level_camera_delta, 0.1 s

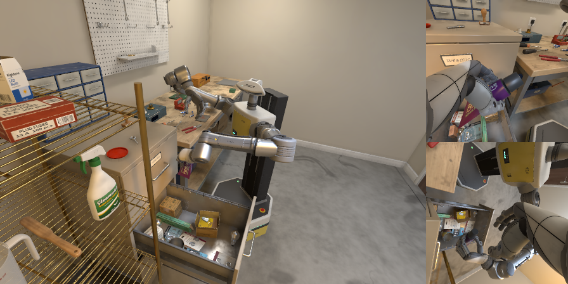R -88 442 1074, -7 64 -76, 83 47 31, 50, tips 13 17 134, 25 84 135, 6 84 135, -11 85 131. L -80 647 934, 16 79 59, 95 3 -31, 38, tips 15 -26 133, 25 -79 135, 7 -82 135, -11 -86 131. Camera 1578, 3 49 87, 100 -6 0

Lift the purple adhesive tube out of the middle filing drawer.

R500502498499507491500t500500500i500500499m500500500r500500500 L492449510506484495485t501460484i499523494m500517494r500506499
